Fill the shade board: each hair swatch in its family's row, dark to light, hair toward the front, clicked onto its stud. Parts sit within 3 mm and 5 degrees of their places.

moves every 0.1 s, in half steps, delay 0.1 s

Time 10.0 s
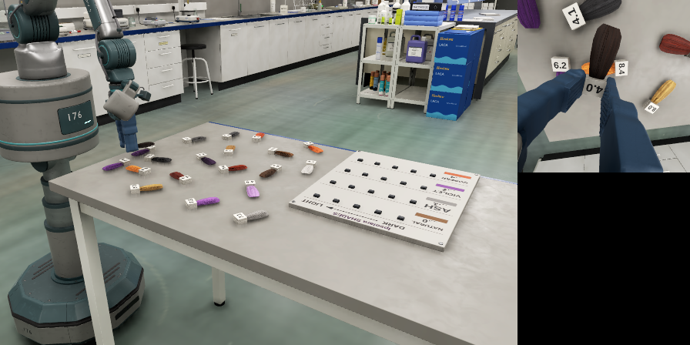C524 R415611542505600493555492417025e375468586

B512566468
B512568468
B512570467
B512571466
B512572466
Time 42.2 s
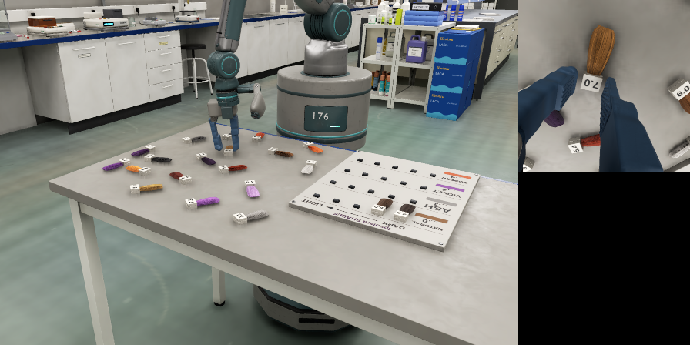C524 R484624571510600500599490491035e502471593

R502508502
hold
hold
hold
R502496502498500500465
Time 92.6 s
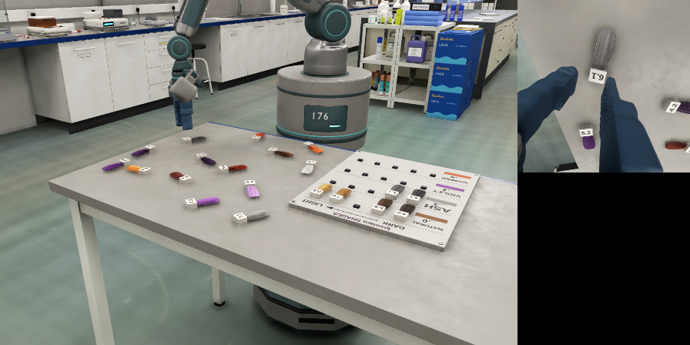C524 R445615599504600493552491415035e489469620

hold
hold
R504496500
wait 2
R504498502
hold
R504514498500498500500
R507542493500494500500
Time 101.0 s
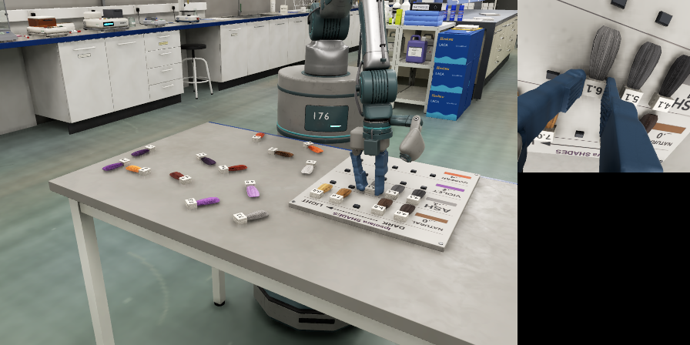C524 R573624494508600495582491444025e566485557

hold
R498498502
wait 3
R498494502
R498492502
hold
hold
R500492502500498500510
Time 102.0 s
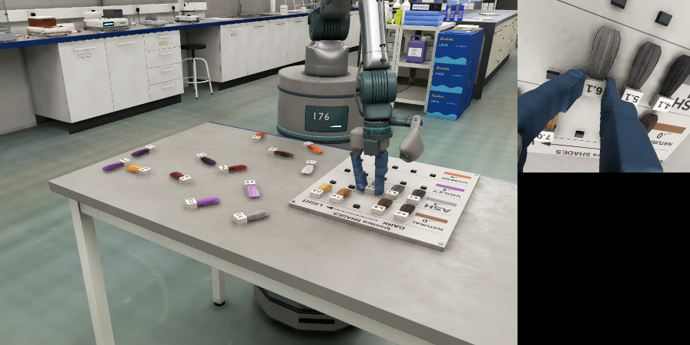C524 R573624494508600495582490444025e566484557

hold
R500494502
hold
hold
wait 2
R498476502
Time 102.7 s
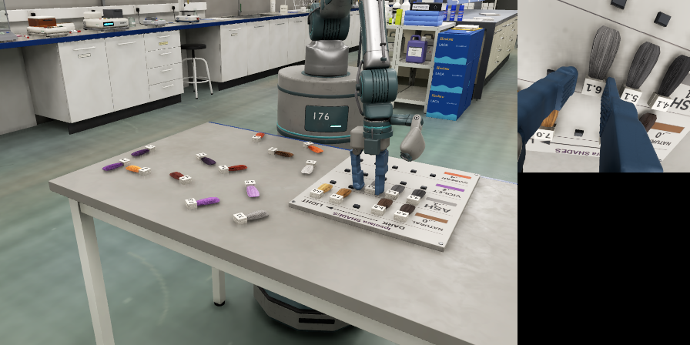C524 R573623494508600495583490445035e566484557

R494454499500502500500
R475442493498506500500
R453448485498508502500
R429466474498512502500
R409488465496516504500
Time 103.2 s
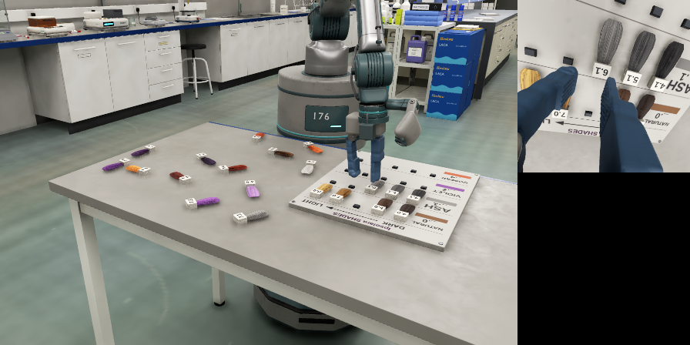C524 R566612491507600494580490441035e561478561

R400498462496520504500
R398498462495520506500
R398496462495518506500
R399498464495518506500
R400498462495520507500
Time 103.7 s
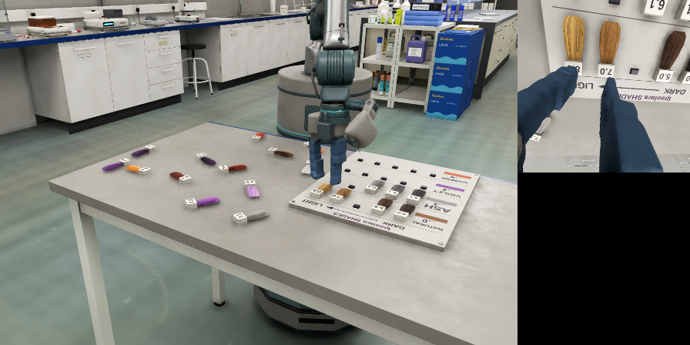C524 R539611481503599489569490428035e547485558

R402498463495520507500
R400496462495518507500
R399496464495518507500
R402498463495520507500
R403498465495518507500
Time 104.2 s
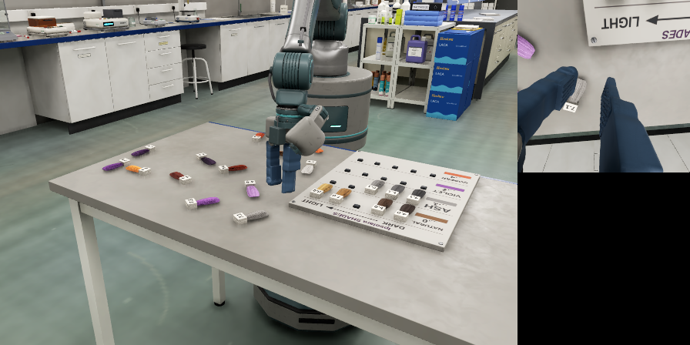C524 R511612470495599487555491417035e536496555

R415498470495516506500
R430498476495514506500
R452510482497510506500
R469520488498506504500
R485516494
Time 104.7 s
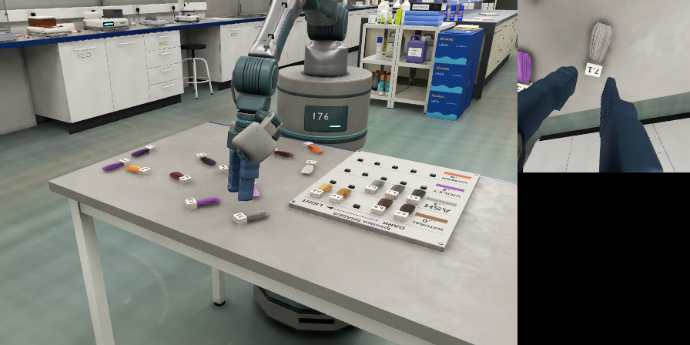C524 R492614463489598485544492411035e528510553

hold
hold
hold
hold
hold
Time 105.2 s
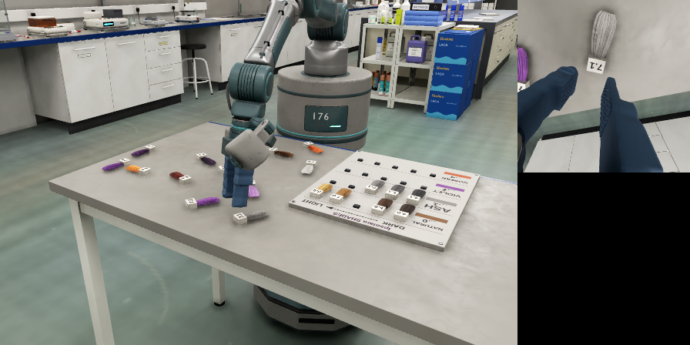C524 R490615462489598485544491411035e528511553

R504496502
R506496503
hold
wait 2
R507524505500496500500
R511550505500494500500
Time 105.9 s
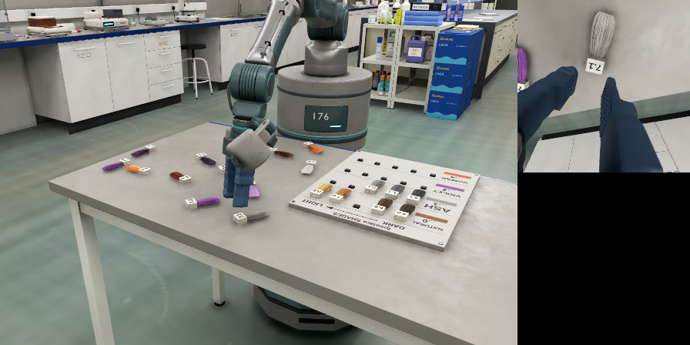C524 R491616462489598484544491411035e528512553

R510550503500496500500
R504530502500498500500
R502514502
R502508504
hold
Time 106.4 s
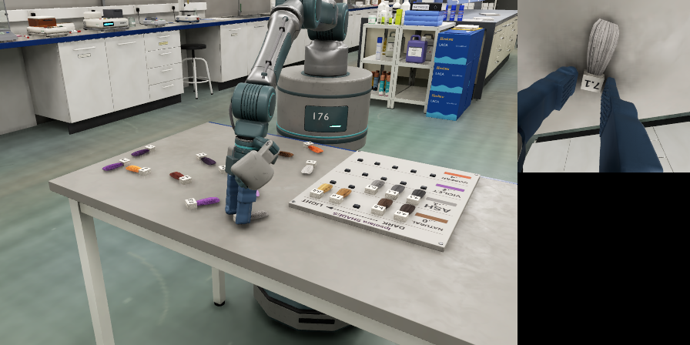C524 R492626462490598485547491412035e528518552

hold
hold
hold
R502496502500500500465
hold
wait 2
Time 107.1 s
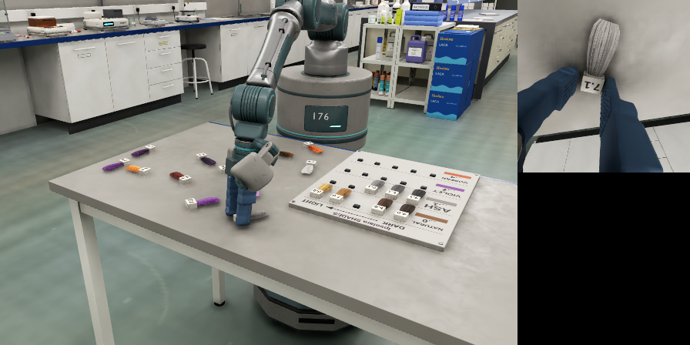C524 R492626462490598485547491412025e528518552

hold
hold
R504478502
R507458505
R522446515500496500500
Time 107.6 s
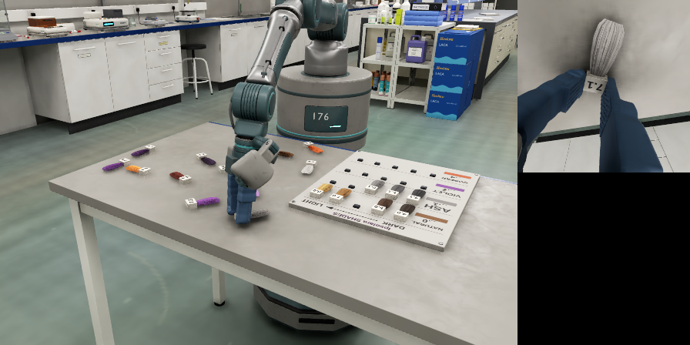C524 R492622462490598484547491412025e528514552

R541448525500492500500
R564456536500486500500
R582470544500484500500
R589482548502482500500
R589488550502482498500
